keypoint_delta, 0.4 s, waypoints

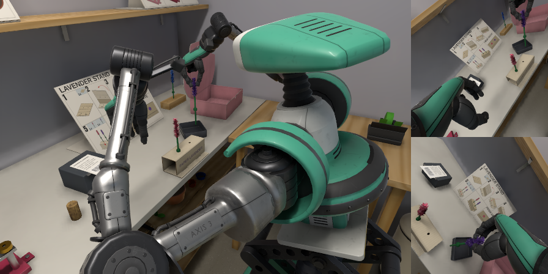R -46 291 932, 6 99 16, -97 2 24, 7, tips 15 34 124, 24 57 126, 6 55 126, -10 41 60, -22 40 55. L -167 305 565, 7 100 3, 59 -1 -80, 35, tips 15 -22 125, 24 -72 125, 6 -72 125, -9 -40 66, -21 -39 59. Base. Camera 556, -1 49 87, 100 2 0

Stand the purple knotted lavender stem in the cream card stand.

R482503435493501505506501499t500504498i499497499m500496498r500500501l500500500 L500500500497500503502500496t500500500i500501500m500500500r500500499l500500500 B500500500
